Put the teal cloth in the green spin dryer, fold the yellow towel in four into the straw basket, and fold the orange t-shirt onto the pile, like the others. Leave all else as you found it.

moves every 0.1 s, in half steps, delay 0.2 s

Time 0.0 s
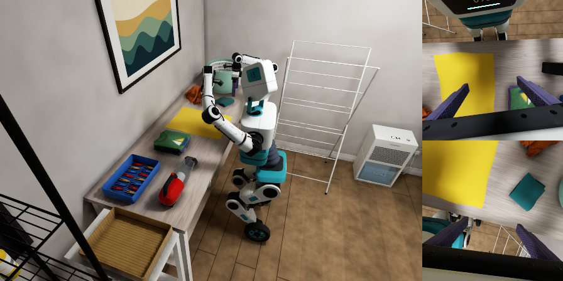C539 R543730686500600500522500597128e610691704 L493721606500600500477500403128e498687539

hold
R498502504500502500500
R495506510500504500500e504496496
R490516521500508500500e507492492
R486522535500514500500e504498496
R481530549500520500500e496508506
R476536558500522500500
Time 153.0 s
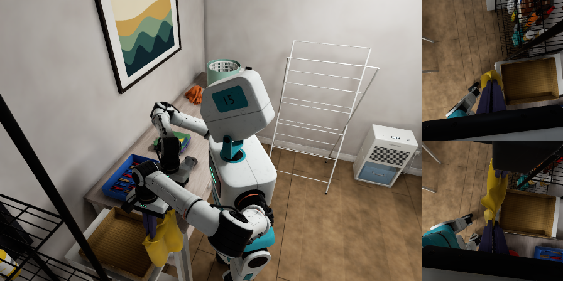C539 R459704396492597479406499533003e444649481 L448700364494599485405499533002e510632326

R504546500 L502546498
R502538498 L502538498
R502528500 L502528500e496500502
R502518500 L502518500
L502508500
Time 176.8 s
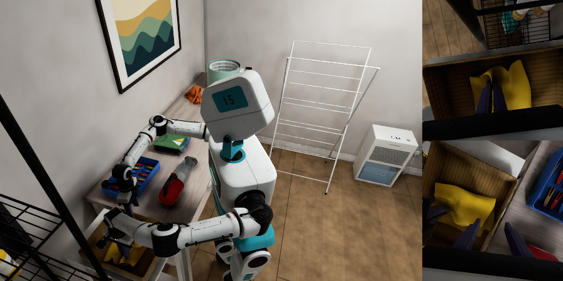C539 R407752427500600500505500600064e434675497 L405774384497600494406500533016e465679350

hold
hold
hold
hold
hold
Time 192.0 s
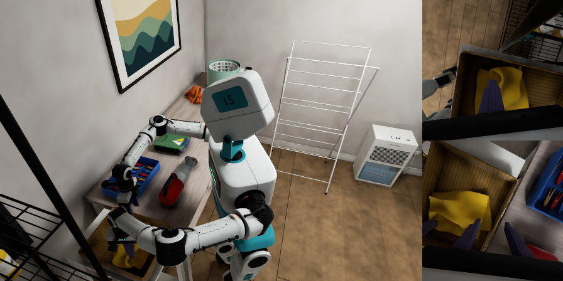C539 R407752427500600500505500600064e434675497 L415764380500600497400500497000e471670340

L498502498500506500515
L496502496500508500500
L496504496500508500523
L496504496500510500500
L496504496500510500509
L496504496500510500500
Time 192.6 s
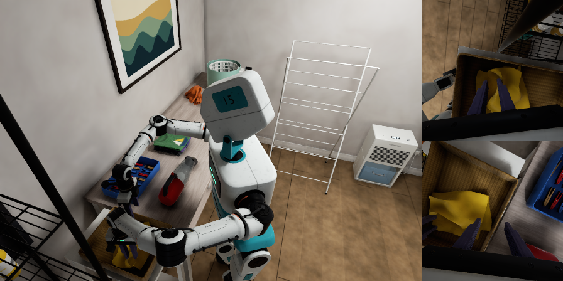C539 R407752427500600500505500600064e434675497 L414765379500600497400500504024e471671340

L496504496500510500509
L496504496500510500500
L496504496500510500510
L496504496500510500500
L496502496500510500508
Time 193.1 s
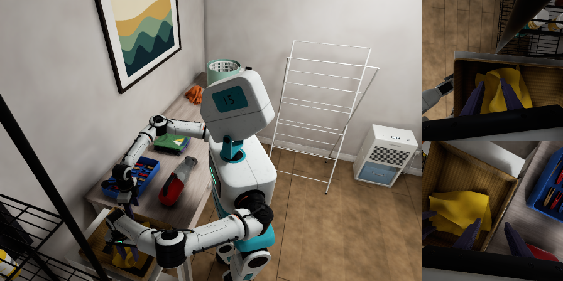C539 R407752427500600500505500600064e434675497 L413766378500600497401500513051e471672339

L496504496500510500500
L496506496500508500500
L498512496500506500500
L500520498
L500528500
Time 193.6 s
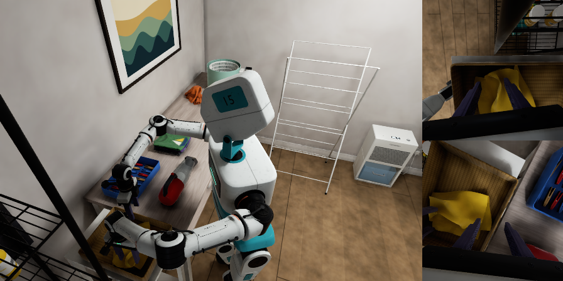C539 R407752427500600500505500600064e434675497 L412767377500600497402500521060e470674339

L500530502500500500505
L500526500
L500520500
L500512500
L500504500500500500496
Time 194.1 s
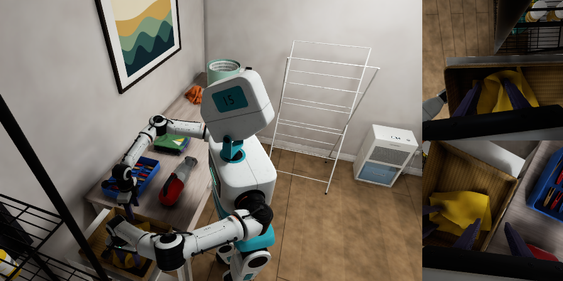C539 R407752427500600500505500600064e434675497 L412774377500600497402501522065e469678340

hold
L500500500
hold
hold
hold
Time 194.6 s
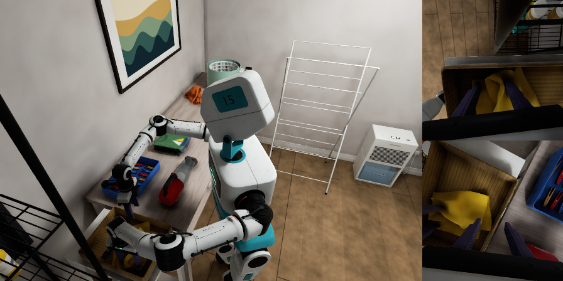C539 R407752427500600500505500600064e434675497 L412775377500600497402501522061e469678340

hold
L498500500500500500490
L496500502500500500490
L496500502500500500490
L496500502500500500490
L496500502500500500490
L494500502500500500490
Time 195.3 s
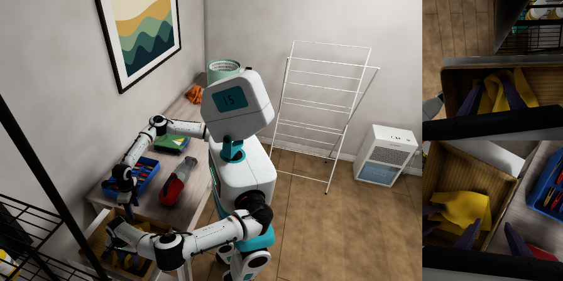C539 R407752427500600500505500600064e434675497 L411775377500600497402501522049e469678341

L494502502500500502490
L496502500500500502490
hold
L496500500500500500490
L498502500500500500490
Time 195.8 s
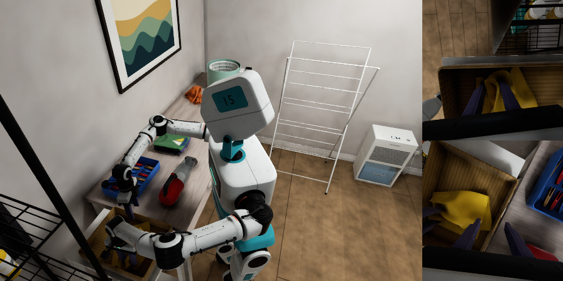C539 R407752427500600500505500600064e434675497 L410775377499600497402500522032e469679341

L500502500500500500490
hold
hold
hold
L498502500500500500490
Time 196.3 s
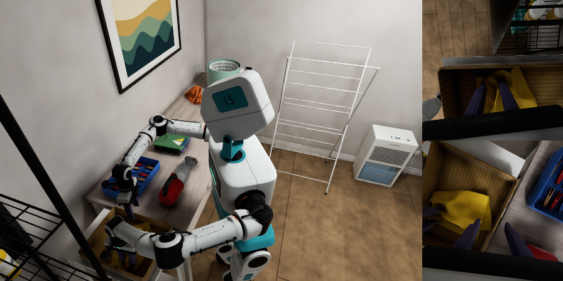C539 R407752427500600500505500600064e434675497 L410775377500600497402500522022e469679341

L498502500500500500490
L498504498500500500493
L500504498500500500493
hold
hold
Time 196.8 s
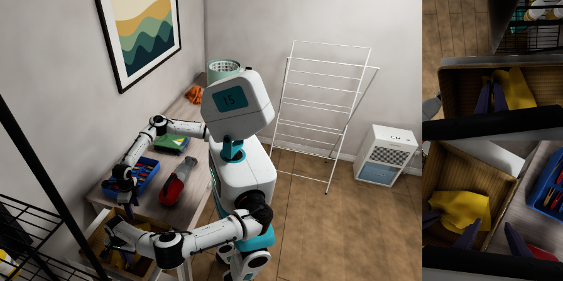C539 R407752427500600500505500600064e434675497 L410774378499600497403500522007e469678342

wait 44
L500498500498500500500
L500492502494502502500
L500484502492504501500
L500478504492504501500
L500476504492504501500
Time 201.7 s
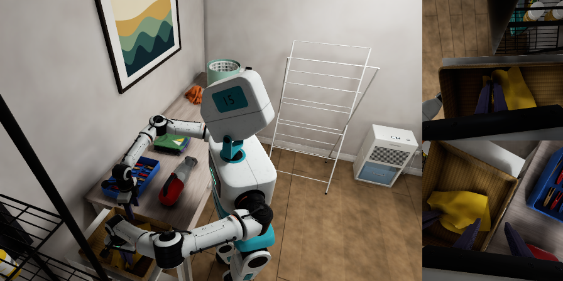C539 R407753427500600500505500600064e434675497 L410773378498600494403500523006e468677343

L500478504492502501500
L498474504
L498472504
L496470506500502500500
L496472506
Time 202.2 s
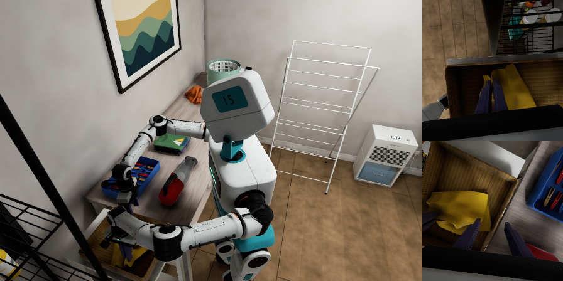C539 R407752427500600500505500600064e434675497 L409766379497599488403500525006e468672345

L498476506
L498480504
hold
L500496500
hold
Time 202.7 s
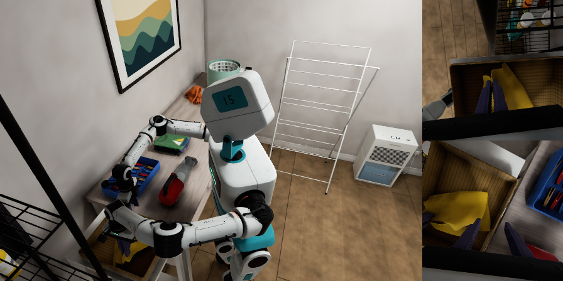C539 R407752427500600500505500600064e434675497 L409760380497599488403500526006e468670345

hold
hold
R502494506 L502494500
R503486514 L504484502
R508474525500498500500 L506468506
R512466535 L507458509
